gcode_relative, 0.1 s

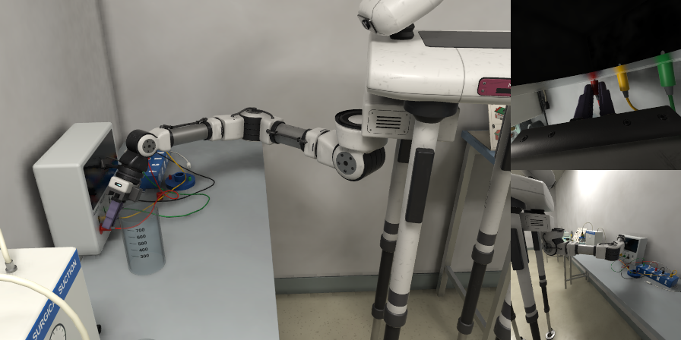R 850 229 65, 28 54 -79, 21 -84 -50, 11. Base. Camera 254 1060 688, 21 -87 -45, -97 -23 -2

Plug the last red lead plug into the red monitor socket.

G91 G1 X0.0 Y0.0 Z0.0 A0.0 B0.0 C0.0 S24.1
M100 (base) -0.3 -0.1 0.0
